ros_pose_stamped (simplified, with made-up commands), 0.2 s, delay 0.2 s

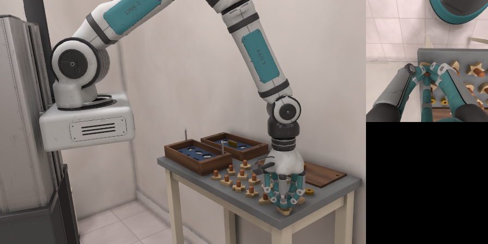R 535 -114 32, 0 0 -100, 53 85 0, 9, tips 0 -12 147, 12 -4 147, 8 10 147, -8 11 147, -12 -4 147. Base. Camera 136 -840 463, 19 95 -24, 97 -21 -8
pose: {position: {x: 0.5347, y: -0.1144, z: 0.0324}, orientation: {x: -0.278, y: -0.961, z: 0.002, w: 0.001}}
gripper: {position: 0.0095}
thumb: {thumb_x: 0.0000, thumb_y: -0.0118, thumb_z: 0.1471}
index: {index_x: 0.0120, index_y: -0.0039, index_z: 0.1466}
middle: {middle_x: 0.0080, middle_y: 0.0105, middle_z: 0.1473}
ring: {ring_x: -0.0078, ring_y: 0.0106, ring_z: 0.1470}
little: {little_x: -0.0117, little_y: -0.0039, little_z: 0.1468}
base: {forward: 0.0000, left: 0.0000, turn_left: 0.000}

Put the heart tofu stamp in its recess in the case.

pose: {position: {x: 0.5318, y: -0.1066, z: 0.0547}, orientation: {x: -0.255, y: -0.967, z: 0.002, w: 0.002}}
gripper: {position: 0.0000}
thumb: {thumb_x: 0.0000, thumb_y: -0.0018, thumb_z: 0.1414}
index: {index_x: -0.0004, index_y: 0.0000, index_z: 0.1394}
middle: {middle_x: -0.0008, middle_y: -0.0010, middle_z: 0.1388}
ring: {ring_x: 0.0008, ring_y: -0.0010, ring_z: 0.1387}
little: {little_x: 0.0013, little_y: 0.0000, little_z: 0.1387}
base: {forward: -0.0001, left: -0.0001, turn_left: 0.000}
